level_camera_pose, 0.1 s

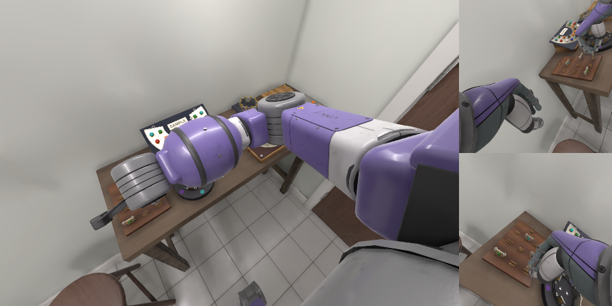R -201 446 198, 5 100 -6, -61 8 79, 0, tips 15 39 123, 24 53 125, 6 53 125, -10 40 59. L -448 379 26, 0 100 0, 14 0 -99, 15, tips 15 -32 124, 23 -62 125, 6 -62 125, -10 -40 66. Base. Head -34 52. Camera 506, 0 79 62, 100 0 0
R450611299505600494439508579000t500500500i500500500m500500500r500500500 L388595257500600500514500401015t500500500i500500500m500500500r500500500 B500500500 E500500

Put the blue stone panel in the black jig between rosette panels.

R453605303507600495422509562000t502512496i499495498m500495497r500500499
